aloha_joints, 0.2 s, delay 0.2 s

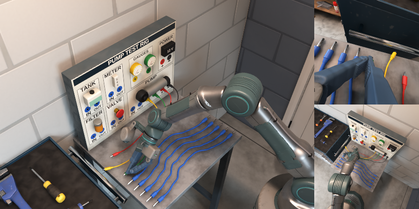R joints -22 41 97 63 45 62, 562 381 902, -3 67 -74, 100 4 0, 0. Torso joints 134. Base. Camera -78 804 2057, 53 -47 -71, -67 -75 0
[-0.380, 0.716, 1.692, 1.092, 0.792, 1.083, 0.00, 0.134, 0.000, 0.000, 0.000]

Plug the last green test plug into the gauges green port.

[-0.326, 0.755, 1.647, 1.251, 0.919, 0.938, 0.25, 0.134, 0.000, 0.000, 0.000]
